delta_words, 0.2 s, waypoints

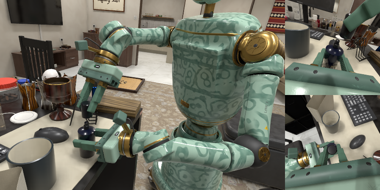R -131 213 407, -27 82 -50, -88 -1 47, 27. L -138 306 393, -94 19 30, 30 -1 95, 45. Camera 1122, 3 38 92, 100 -9 0

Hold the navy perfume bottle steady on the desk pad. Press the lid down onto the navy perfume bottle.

R right 3 down 2 near 14 tipaway 0 close 27 L near 1 tipright 1 close 10
